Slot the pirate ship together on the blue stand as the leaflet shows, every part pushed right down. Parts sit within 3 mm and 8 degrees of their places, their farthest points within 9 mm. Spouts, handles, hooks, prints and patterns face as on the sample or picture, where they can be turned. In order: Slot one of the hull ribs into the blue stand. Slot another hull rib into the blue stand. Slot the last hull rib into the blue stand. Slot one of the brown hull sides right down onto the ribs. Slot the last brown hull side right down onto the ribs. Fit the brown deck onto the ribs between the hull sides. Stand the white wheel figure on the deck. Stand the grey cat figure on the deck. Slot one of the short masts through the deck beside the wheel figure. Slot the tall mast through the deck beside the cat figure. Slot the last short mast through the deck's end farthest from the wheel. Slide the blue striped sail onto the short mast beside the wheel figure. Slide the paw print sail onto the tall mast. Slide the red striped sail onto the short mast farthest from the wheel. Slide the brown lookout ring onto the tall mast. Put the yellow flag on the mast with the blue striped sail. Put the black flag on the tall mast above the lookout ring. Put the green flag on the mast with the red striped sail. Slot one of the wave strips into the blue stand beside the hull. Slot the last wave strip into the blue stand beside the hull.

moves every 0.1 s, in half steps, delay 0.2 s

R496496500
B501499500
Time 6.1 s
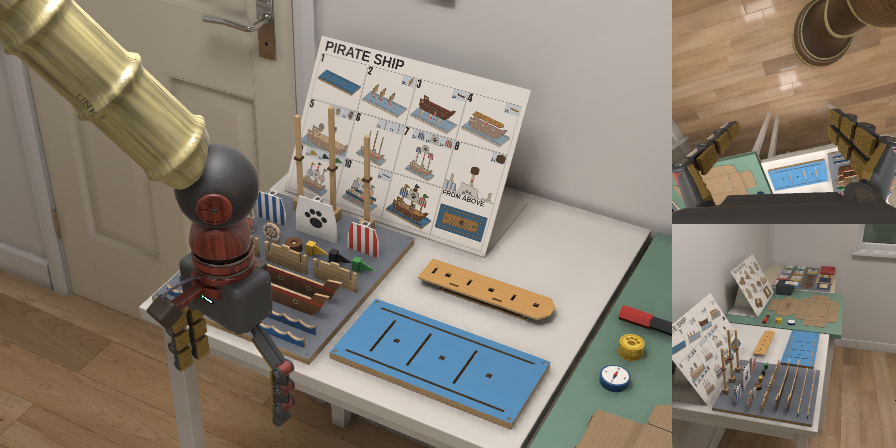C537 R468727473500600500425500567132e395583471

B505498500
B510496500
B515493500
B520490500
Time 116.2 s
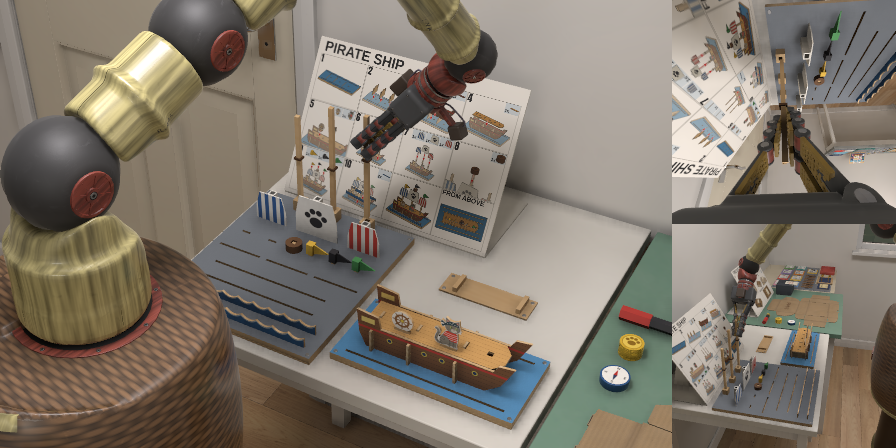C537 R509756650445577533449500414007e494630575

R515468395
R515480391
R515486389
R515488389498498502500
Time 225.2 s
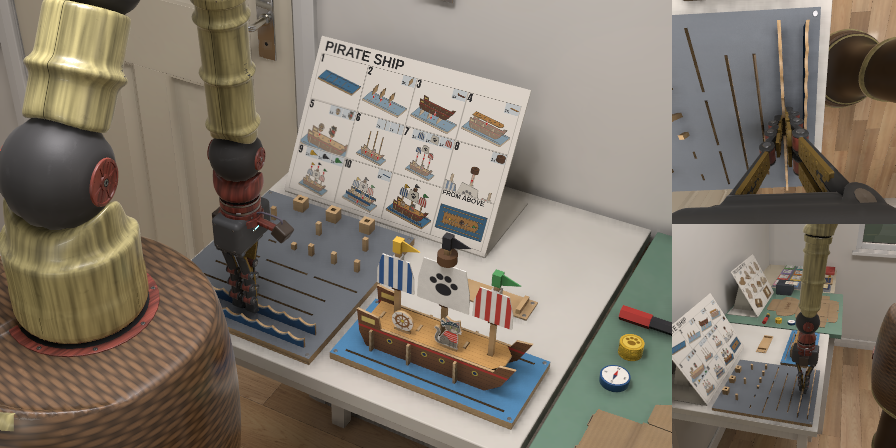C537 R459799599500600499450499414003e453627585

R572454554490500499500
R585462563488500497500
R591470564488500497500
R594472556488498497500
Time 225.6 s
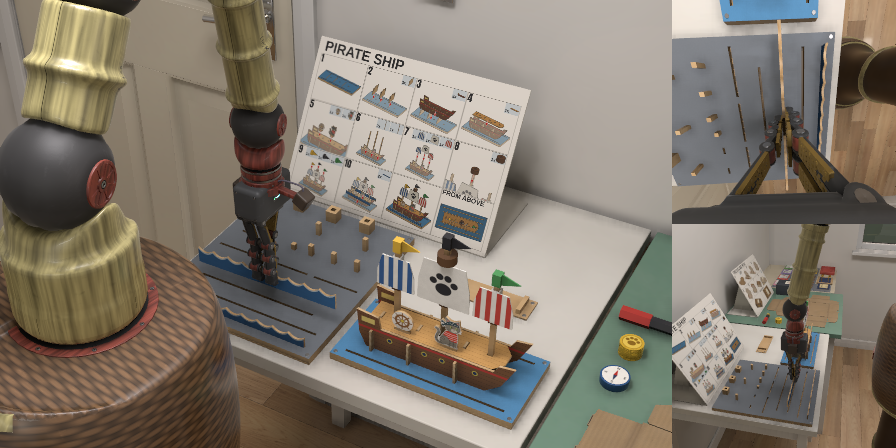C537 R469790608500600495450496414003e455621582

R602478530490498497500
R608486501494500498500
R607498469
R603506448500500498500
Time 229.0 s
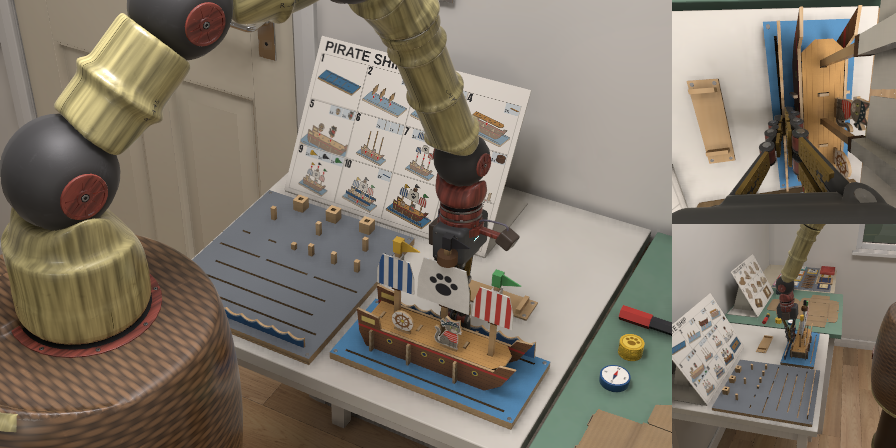C537 R543796581502599487447490416004e500635560

R496506500506498498500
R496504500504498502500
R496506500503498506500
R498508498505498508500
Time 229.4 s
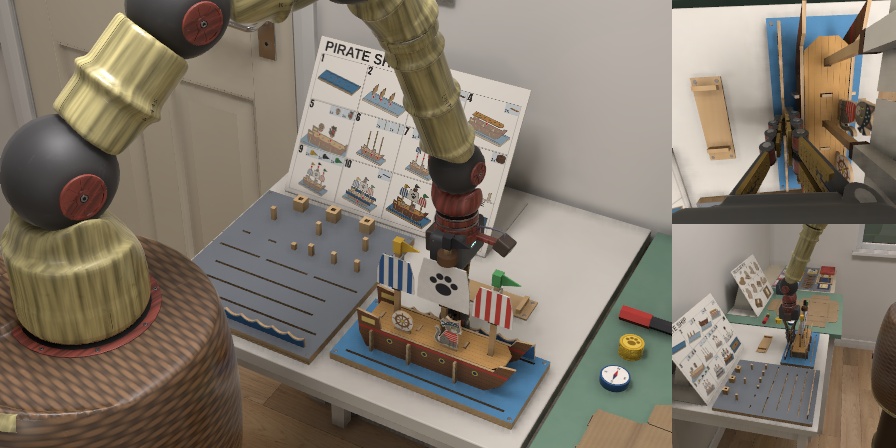C537 R543797582504600492449496414003e500635559

R498510498505500508500
R498510498504500504500
R498512498502500502500
R498514498
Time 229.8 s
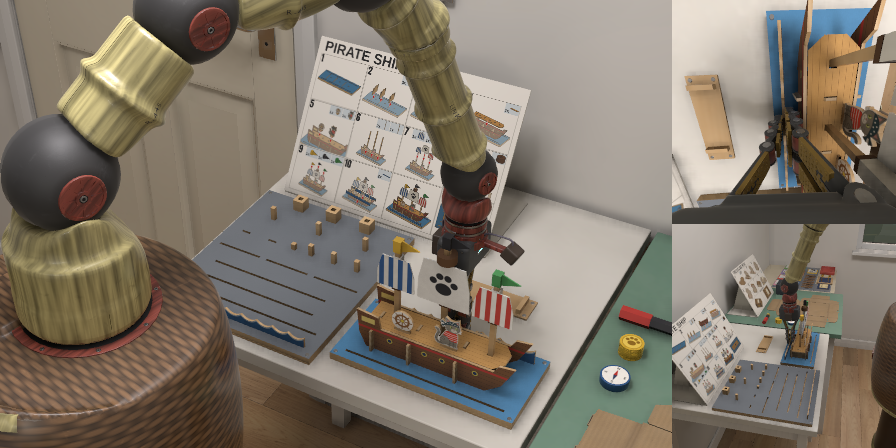C537 R543799581499600495450495414003e503637557

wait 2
R498502500
R498500500
R498498500502500500500
hold
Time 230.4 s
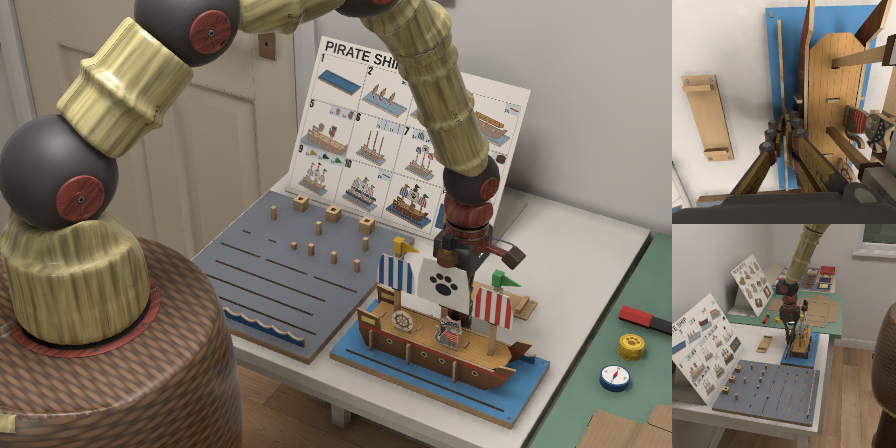C537 R544800581498600496450495413003e504639557

hold
R498498500500500500510
R498498500500500500504
hold
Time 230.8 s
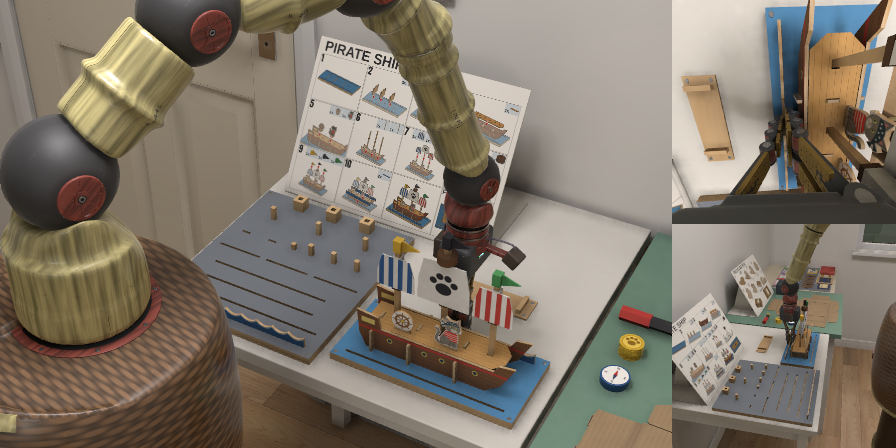C537 R544800581498600496450496413003e504638557

hold
R498494498
R498486498
R498472502
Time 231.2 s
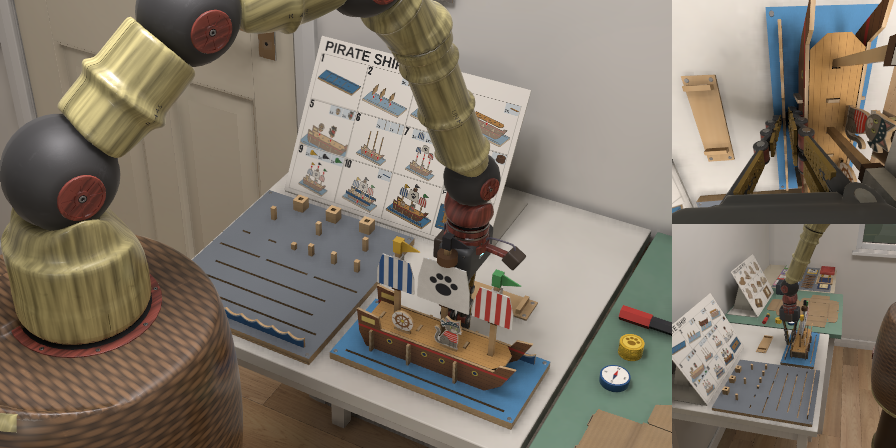C537 R544801581498600496450496413013e504638557

R495458510
R488450523
R472452548
R452464568
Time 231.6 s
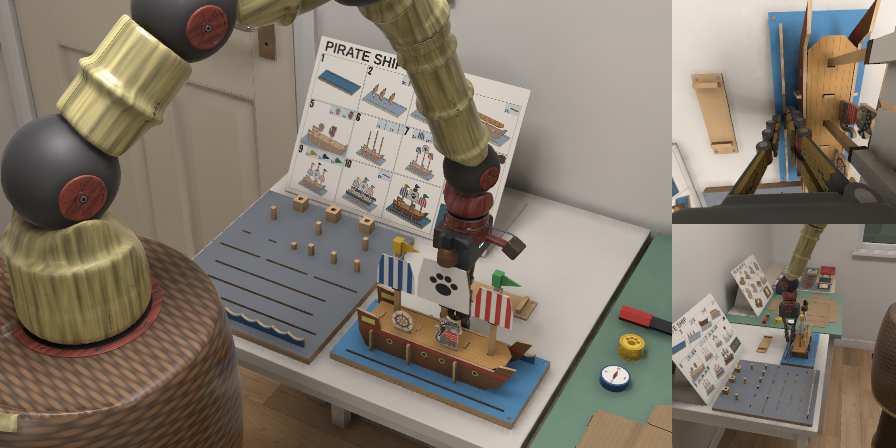C537 R543795583498600496450496413010e502635557

R430478575
R414488567
R405492558
R403494552
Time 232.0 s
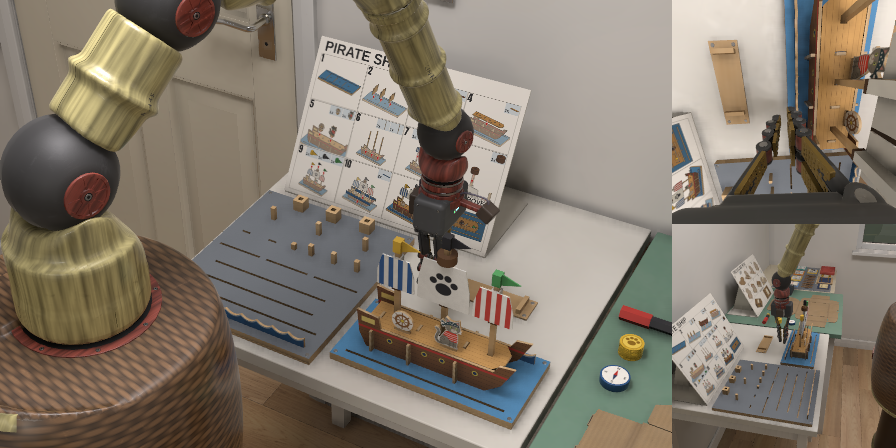C537 R532789596498600496450496413010e495629563

R402496548
R402494546502500500505
R399494534
R396494516
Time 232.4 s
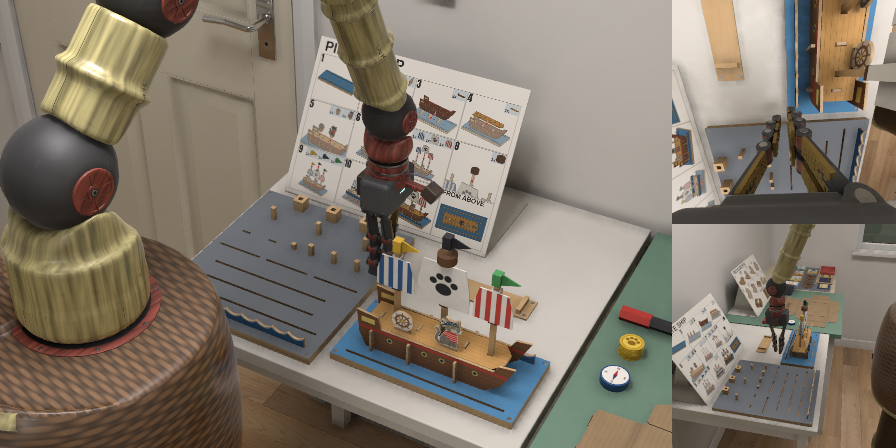C537 R512788607499600496450496414010e483626572

R395494489
R398492470
R399492456504500500500
R402494450
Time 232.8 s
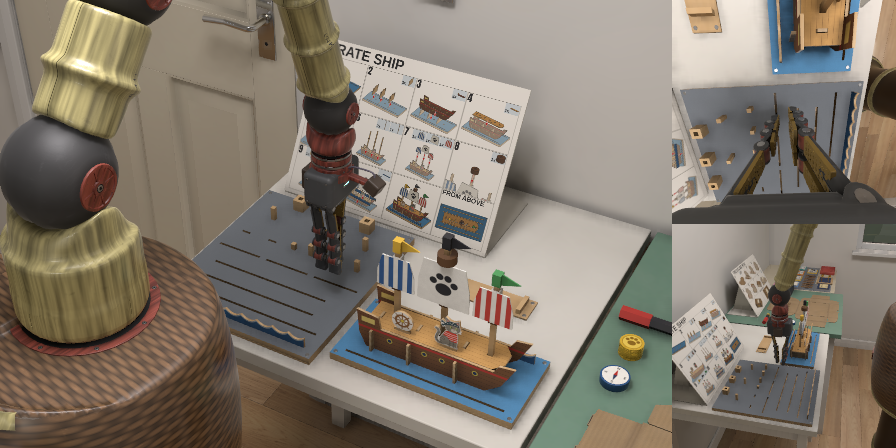C537 R491787610499600496450496413015e470622578

R402494448
R404496450502500500500
R406508452
R411524455502500500500
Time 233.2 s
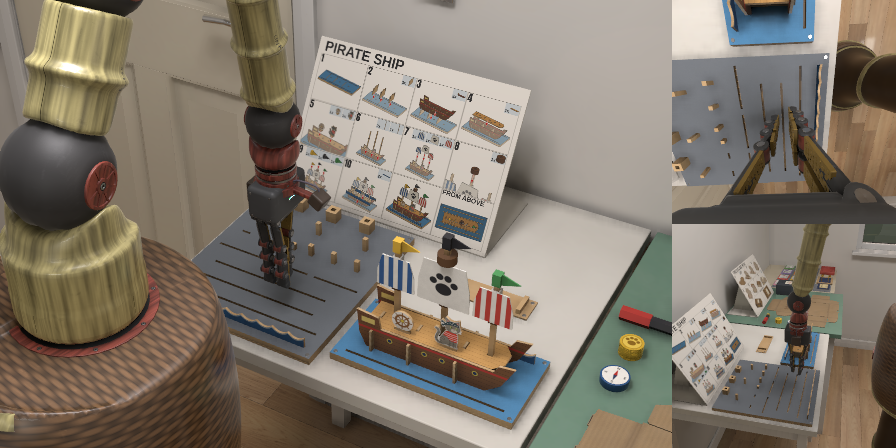C537 R470787600500600498450499413015e460617577

R438546467
R468558479
R491552491
R498534496
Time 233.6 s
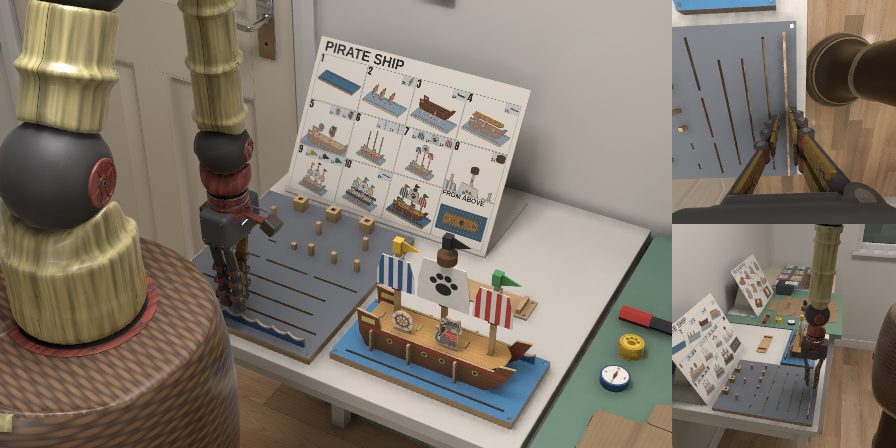C537 R455793593500600500450500413015e450619580

R498514496
R498502496
Re518500548
Re520500552
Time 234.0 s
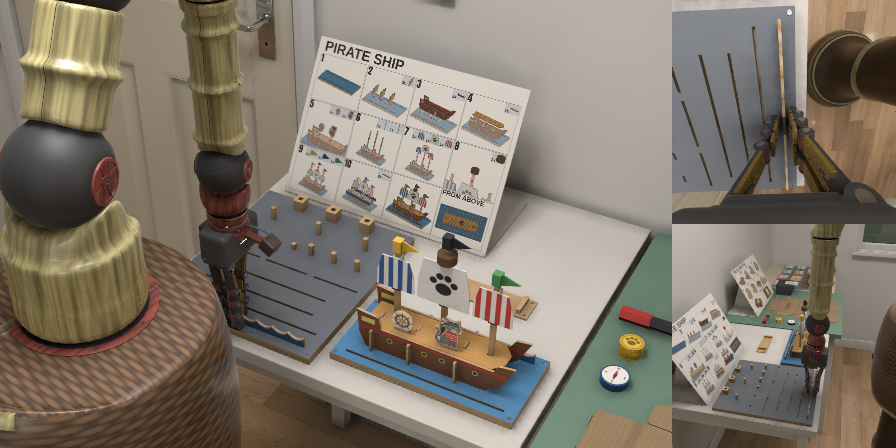C537 R454800592500600499450499413015e450627582

Re520500554
Re520500552
Re522498552
R502496496
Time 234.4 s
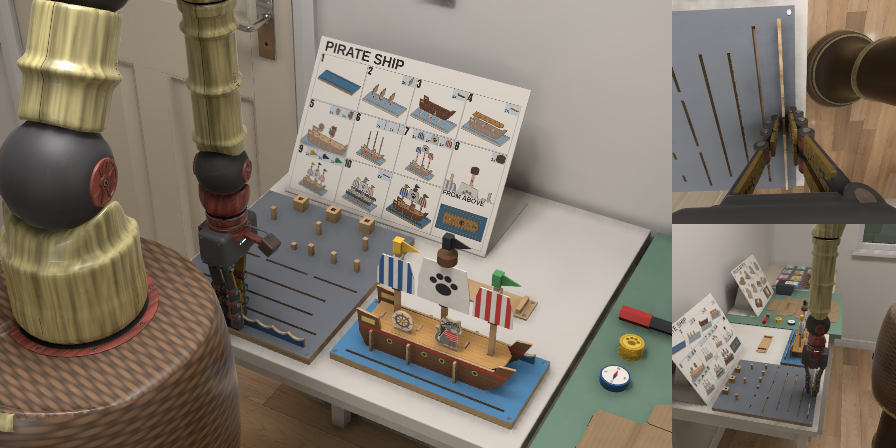C537 R454800592500600499450499413015e450627582

Re522498550
Re522500552
Re522500554
R500498498e522500554
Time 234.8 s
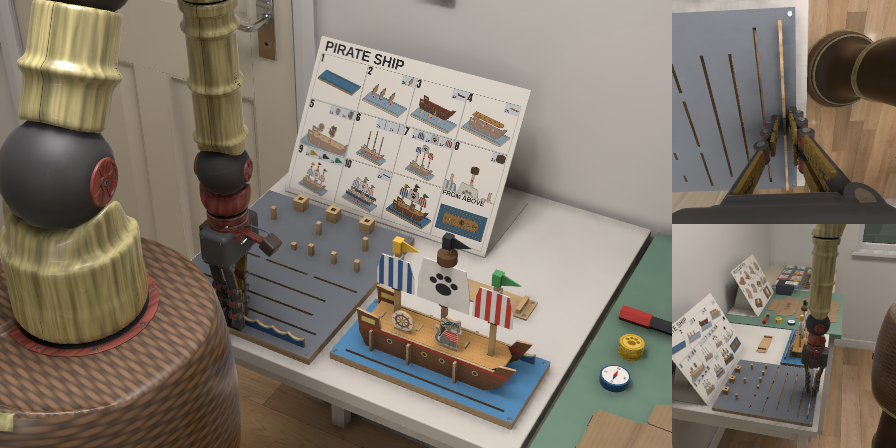C537 R454800592500600500450500413015e450627581

Re502504506
hold
R500498498502500500485
hold
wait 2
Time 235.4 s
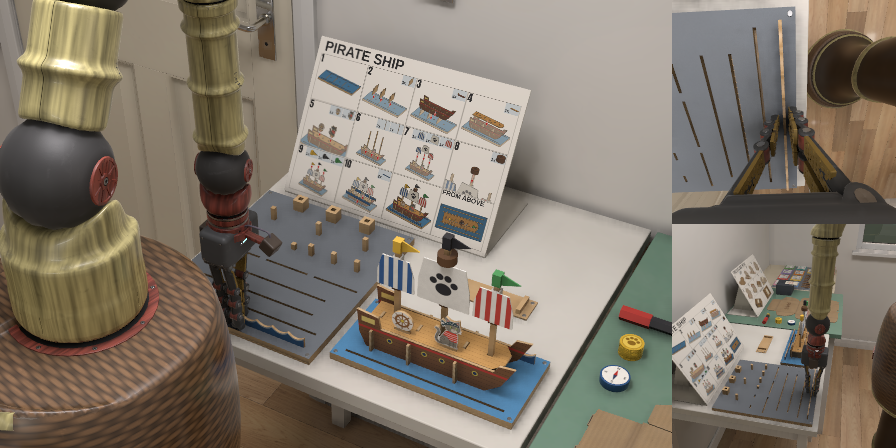C537 R454800592500600500450500413015e450627582

hold
hold
hold
hold
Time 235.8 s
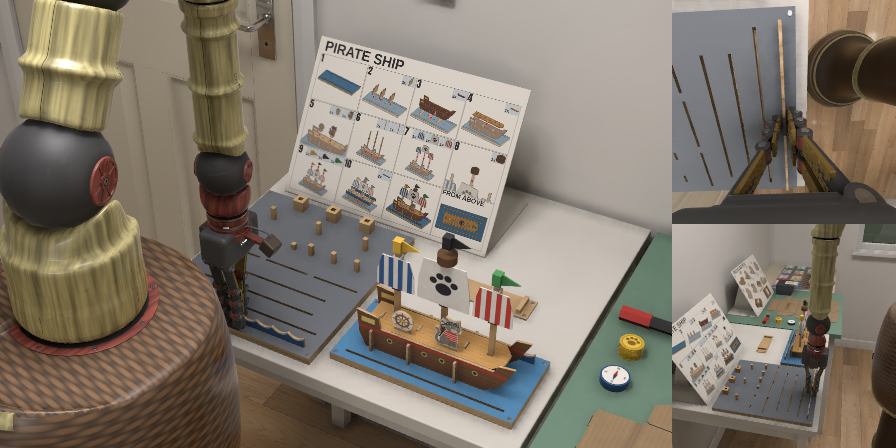C537 R454800592500600500450500413009e451627582

hold
hold
R500488498
R502476498500500500500
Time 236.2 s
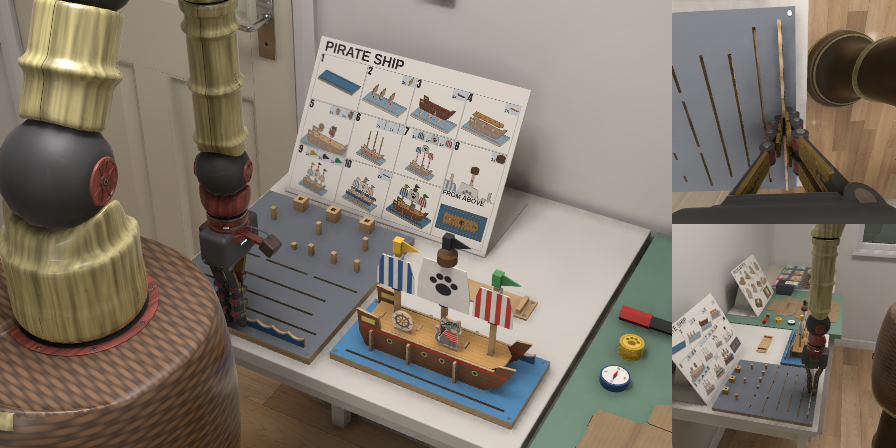C537 R454800592500600500450500413003e451627582

R517468489
R542464473500500498500
R568468457500500496500
R589478445502500494500
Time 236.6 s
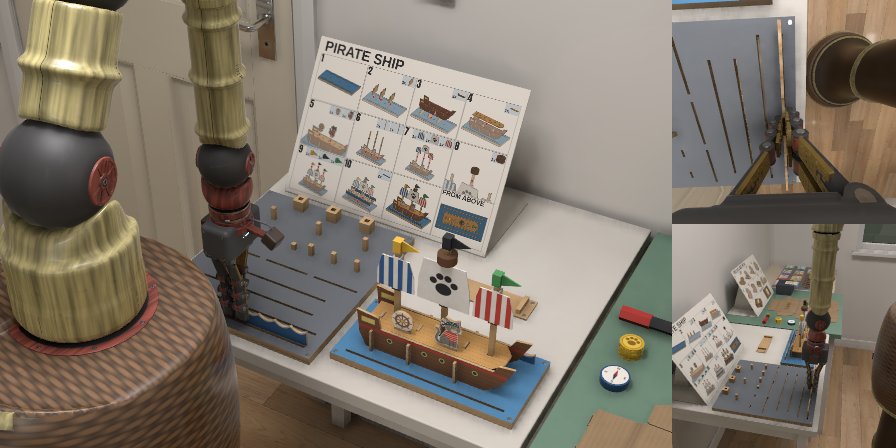C537 R457796591500600500450500413003e451624581

R599488440503502492500
R603492438501502492500
R605494440501500492500
R605492440501500492500
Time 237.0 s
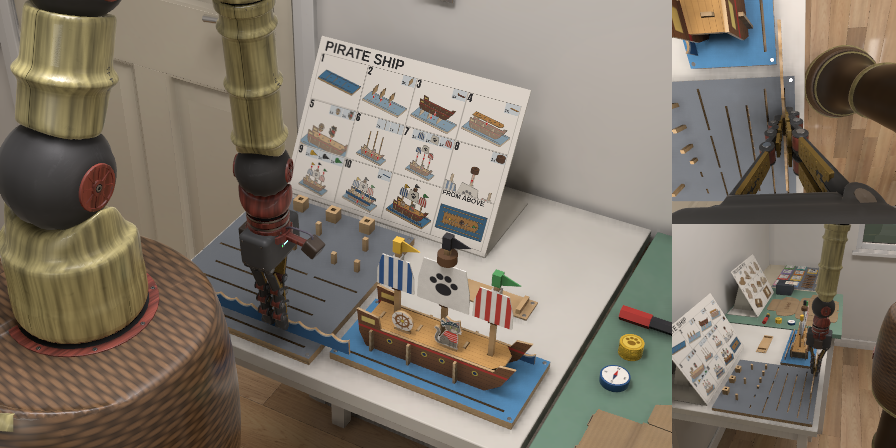C537 R474793580503600502450503414003e461620566

R603494438501500492500
R603492438501500492500
R604494436501500492500
R607494441501500490500
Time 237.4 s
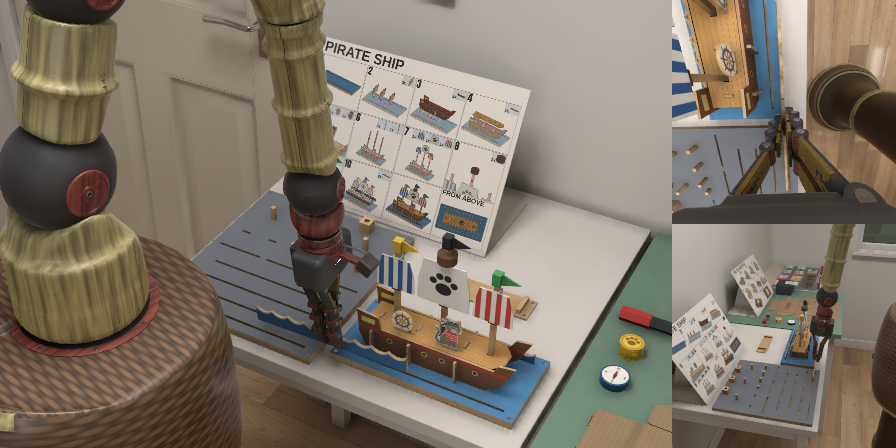C537 R495792568507600503450506414003e472621552

R607498448501502492500
R601504462500502494500
R588510479
R563510493
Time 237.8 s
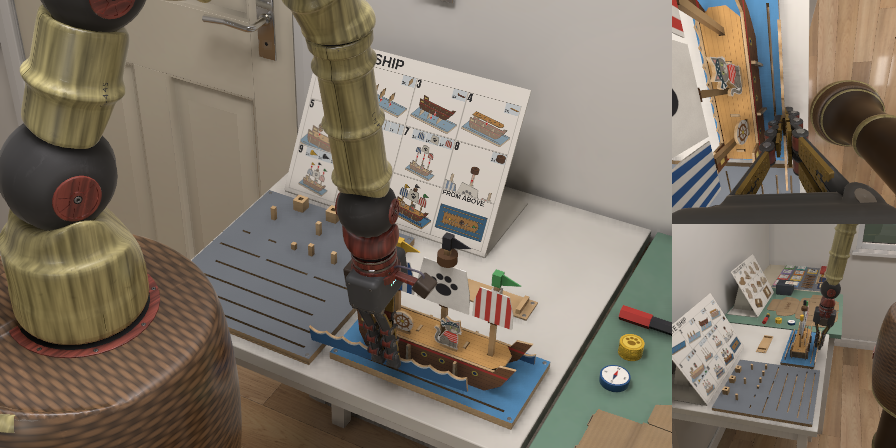C537 R517792557511599505450510414003e484622541

R536506501
R514500503
R500496500
R496496500500500498500
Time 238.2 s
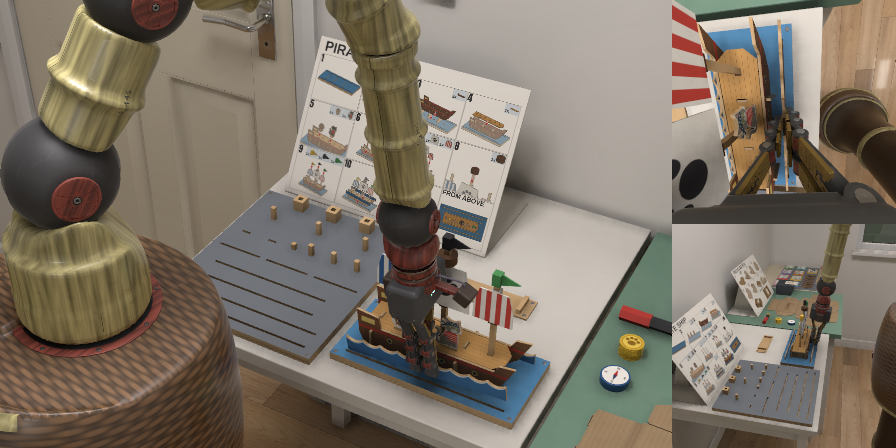C537 R529794556512599505450510414003e496624540

hold
R498498500
hold
hold
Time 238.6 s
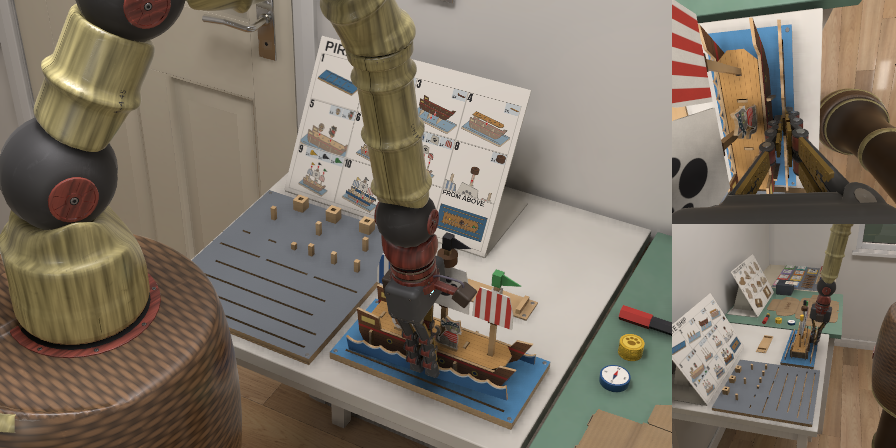C537 R528794556513599505450511414003e495625540

R496500500
R496504500500498498500
R498504500
R498500500502496498500
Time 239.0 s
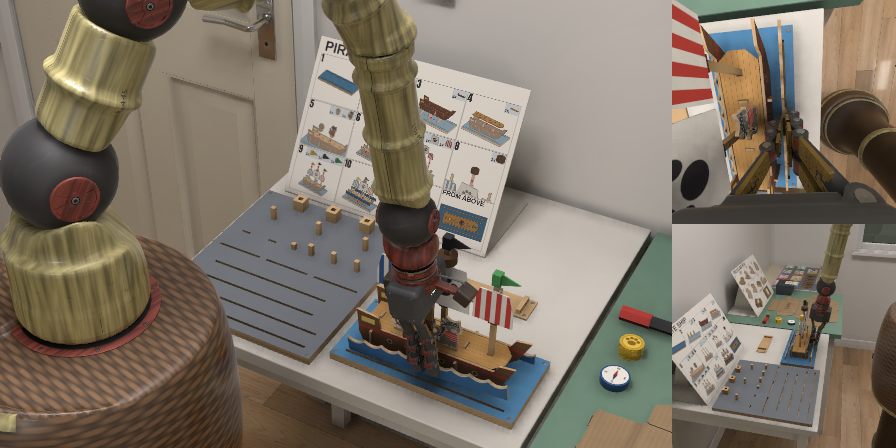C537 R529795556513599505450510414003e495625540

R498500500500494500500
R498500500500494500500
R498500500498496500500
R496502498496498502500
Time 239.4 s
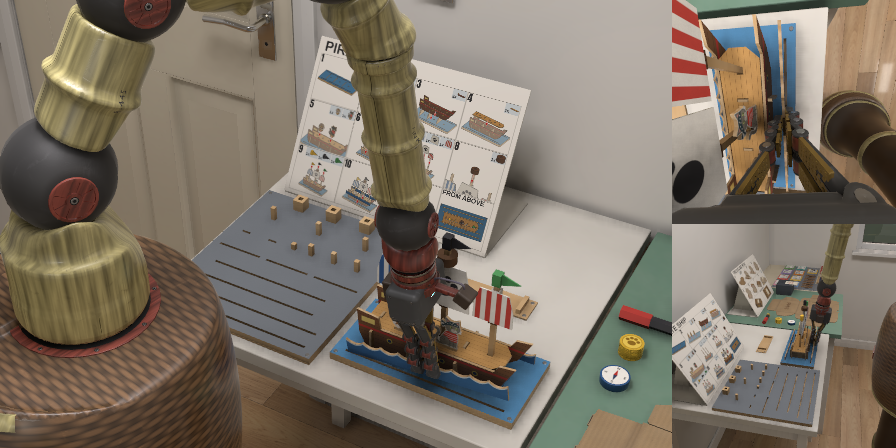C537 R529795556513599506453511413003e495626540

R496502498492502503500
R496506500492504505500
R496506502494504503500
R494506503498502504500
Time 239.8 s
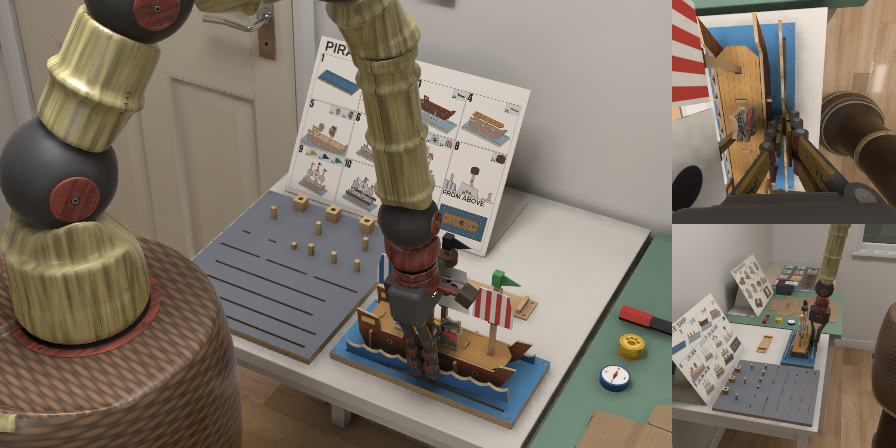C537 R529796556511599502452507412003e497626541

R500502504502502504500
R504500504506500504500
R502504502506500504500
R502508500506500504500
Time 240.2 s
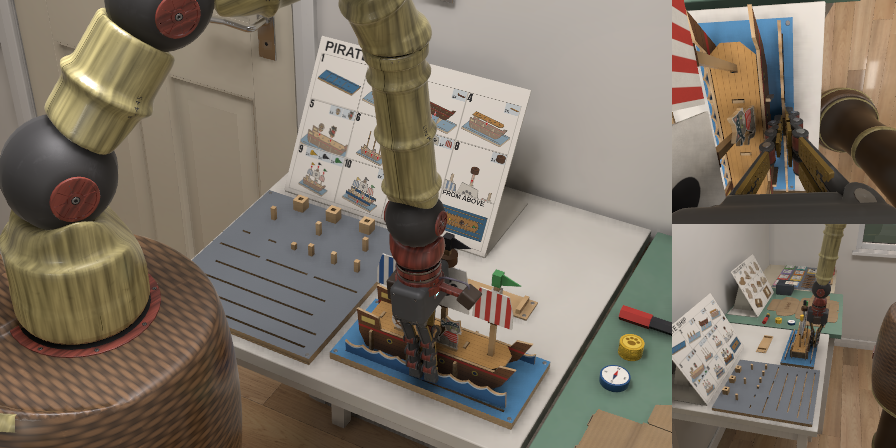C537 R528798556507600500451504413003e501627545

R506508500
R504508498504500500500
R502508498504500500500
R500514498
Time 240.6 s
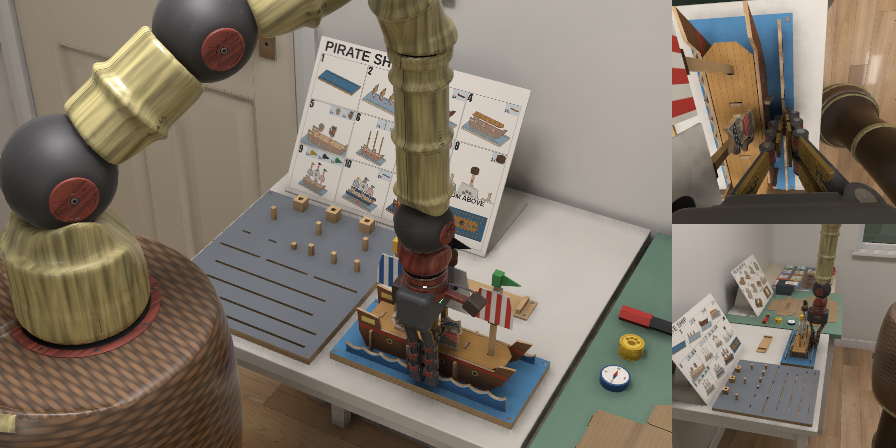C537 R529799556504600502450504413004e510627547

R500516500502500502500
R500516500
R500510500
R500502500
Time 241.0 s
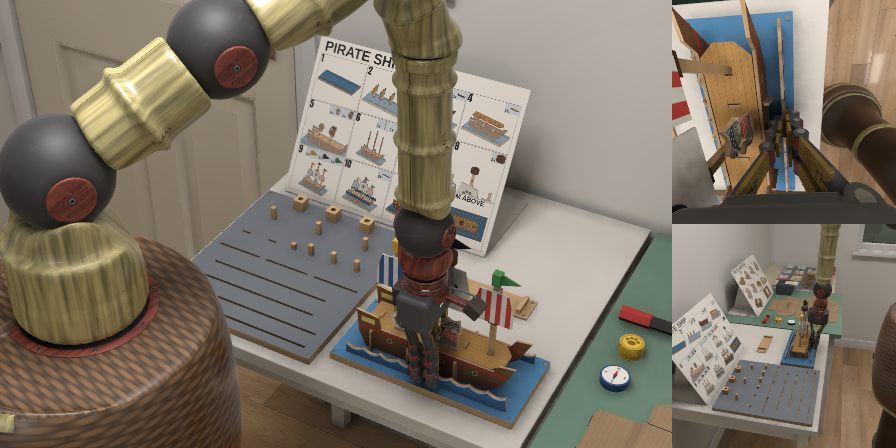C537 R529800556504600503450505413004e513627547

hold
R500498500
hold
hold
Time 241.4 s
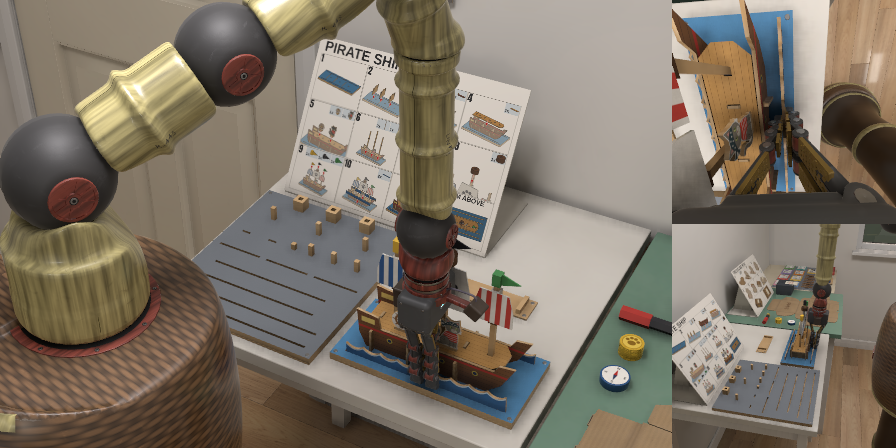C537 R529800556504600503450504413003e513628547

hold
R502496498500500500510
R502494498500500500503
R502494500
R502488502500500498500
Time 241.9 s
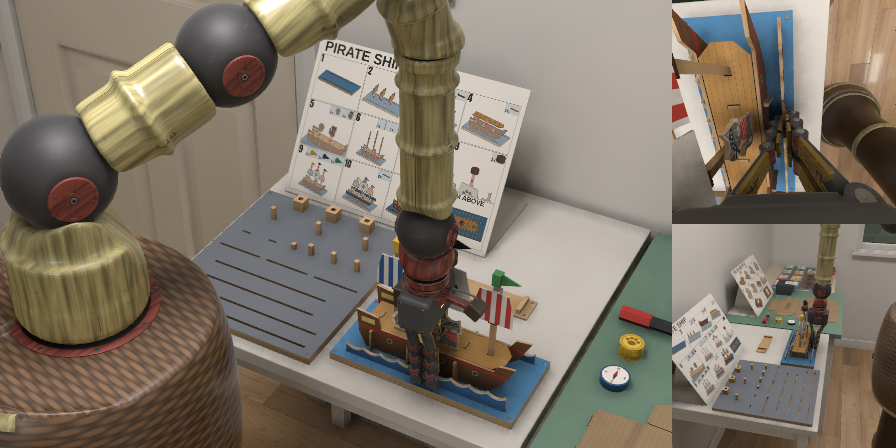C537 R529800556503600503450504413003e513628547

R500484502498500496500
R494488500
hold
hold
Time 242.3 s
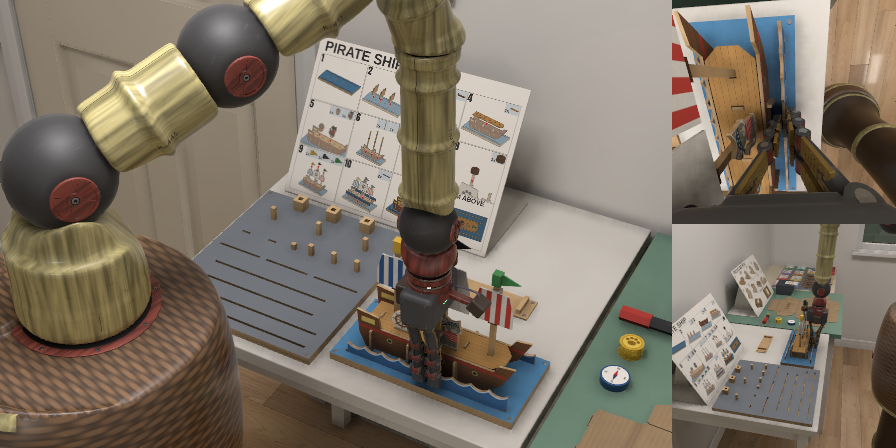C537 R530799556504600502450504413008e513626547

R494498498
R492498497500500498492
hold
hold
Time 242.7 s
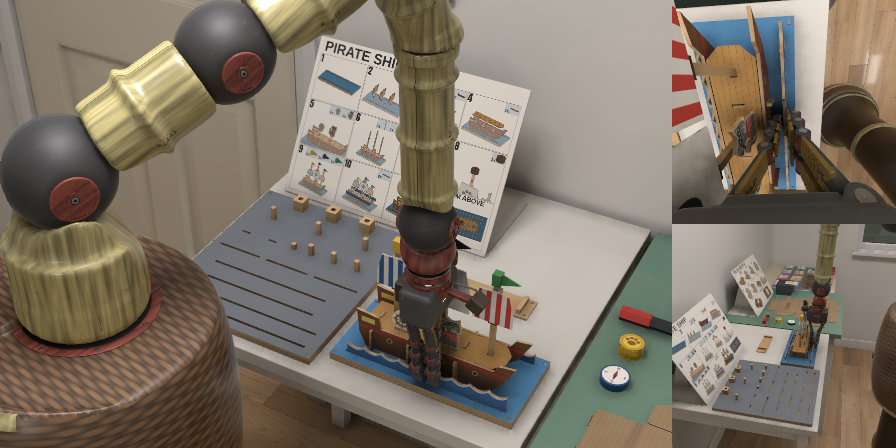C537 R530798556504600502450504413008e512626547

hold
hold
hold
R494498502500500496500
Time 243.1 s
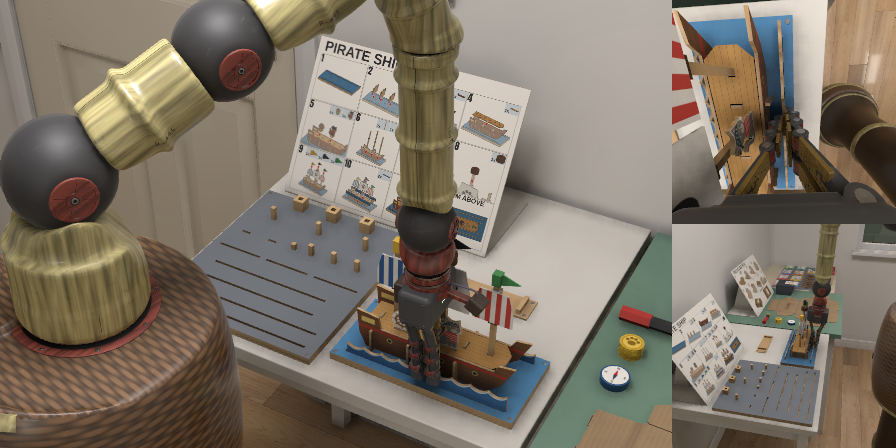C537 R529799556504600502450504413004e512626547

R492498501
R490498503502502496500
R490500503
R494500503502500498500
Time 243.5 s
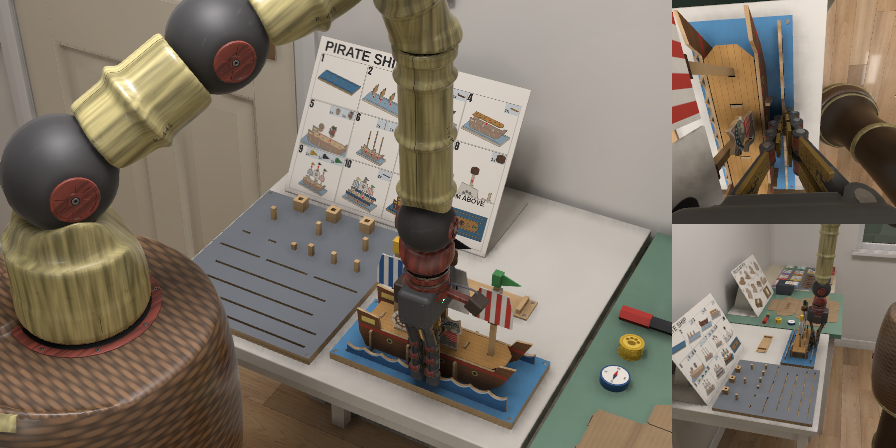C537 R529799556504600502450504413004e512626547

R498500502502500500500
R498502500502500502500
R498506500504500502500
R500510498
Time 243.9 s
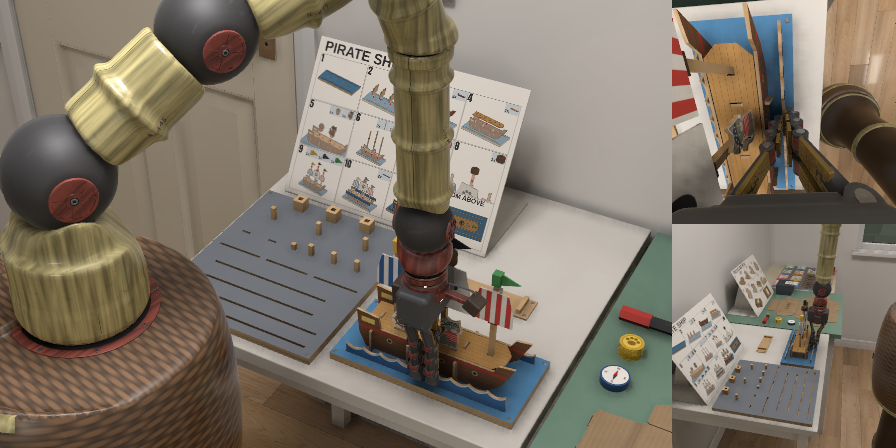C537 R529799556504600503450504414004e511626547

R500512498
R500516500
R500516500500502502500
hold
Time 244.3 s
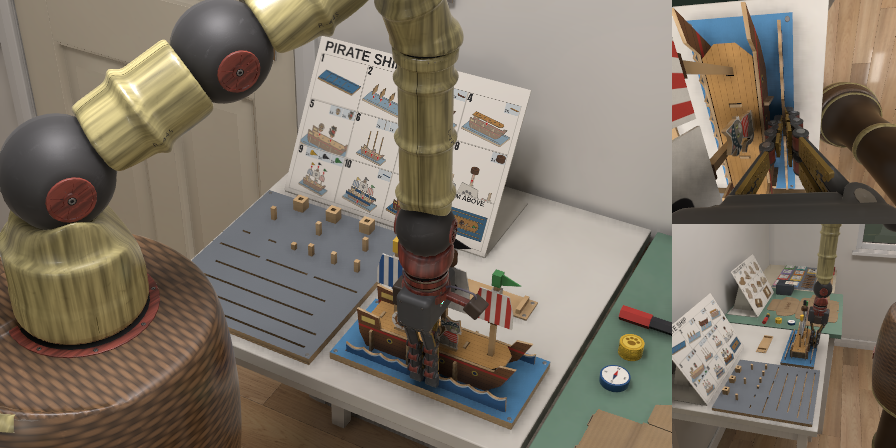C537 R529799556504600504450505413004e513626547

R500506500
R500500500
hold
R500498500
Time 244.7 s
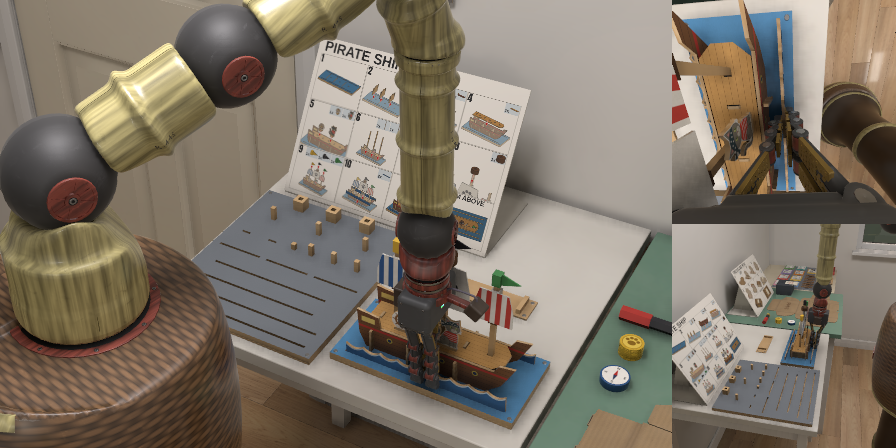C537 R529800556503600504450505414003e514627547

hold
hold
hold
R502496498500500500510
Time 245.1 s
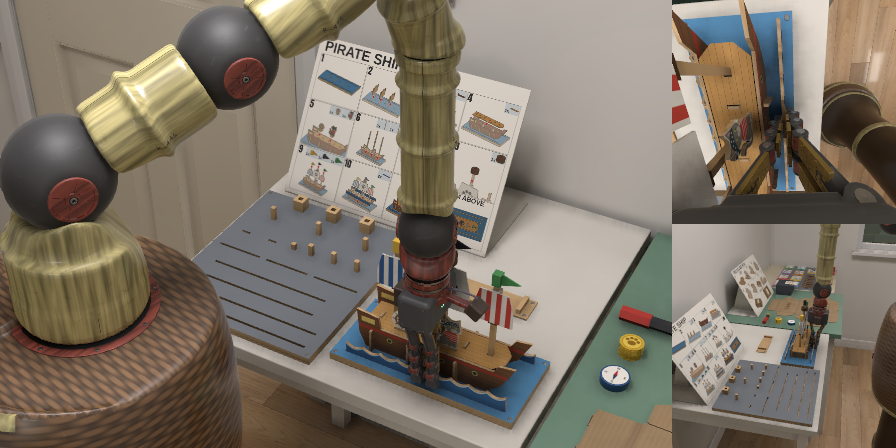C537 R529800556503600503450504414003e513627547

R502496498500500498503
hold
R500492500
R498490502500502496500
R494490500
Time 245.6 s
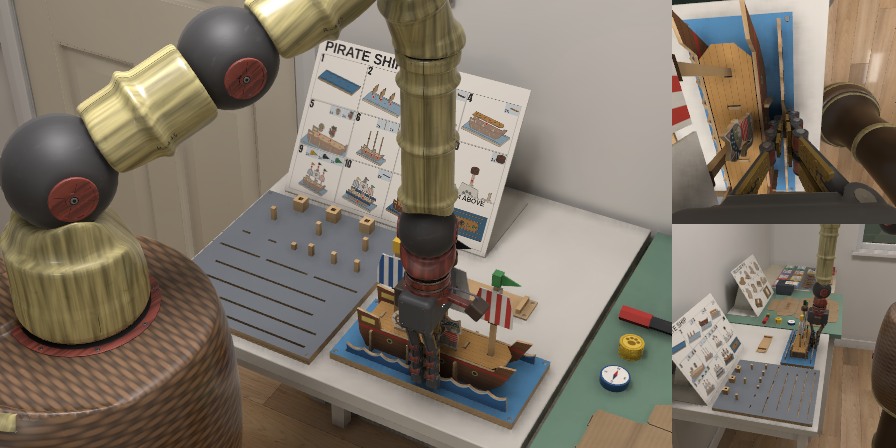C537 R529800556503600503450504413003e513627547

R492494499498500496500
hold
R490498497
hold
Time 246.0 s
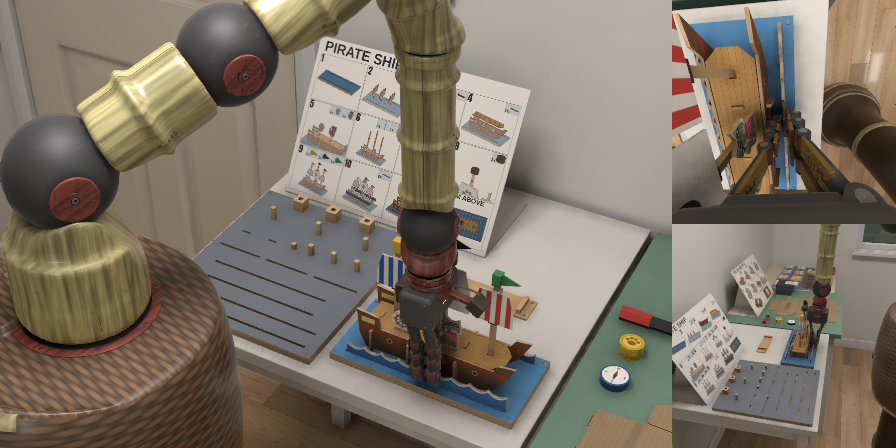C537 R530799556504600503450504414008e513626547

R492498497500500496492
hold
hold
hold
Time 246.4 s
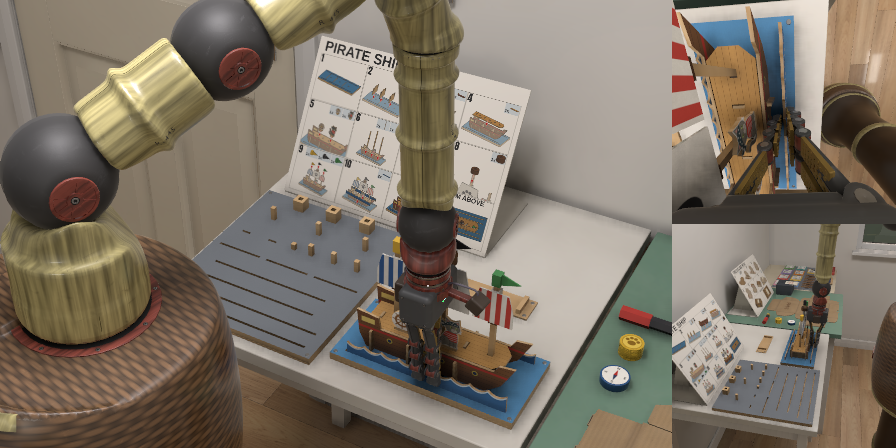C537 R529798556504600503450504414008e512626547

hold
hold
hold
hold
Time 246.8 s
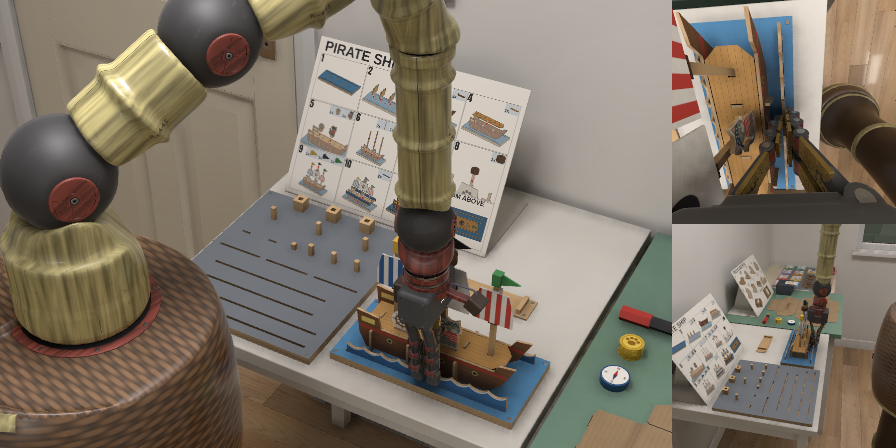C537 R529798556504600502450504414004e511626547

hold
R494500502
R492500503
R490500503
R492502503502500500500
